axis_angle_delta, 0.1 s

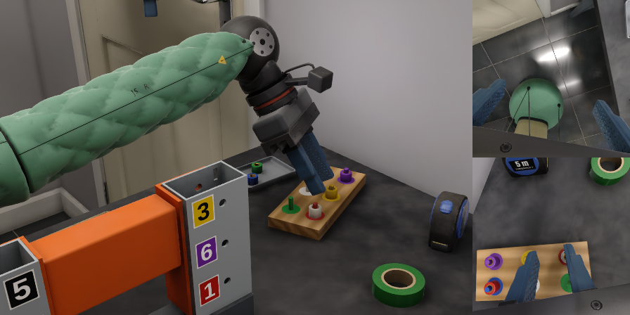R 870 -347 70, 44 -23 -86, -47 -88 0, 32. L 641 0 254, 0 0 -100, 0 -100 0, 110. Camera 706 -1126 507, 5 89 -45, 100 -8 -4

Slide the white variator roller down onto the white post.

right position: -0.8 -1.2 -0.6; rotation: -0.05 -1.00 0.01 0.1
left position: 0.0 0.0 0.0; rotation: -0.88 -0.47 -0.06 0.1
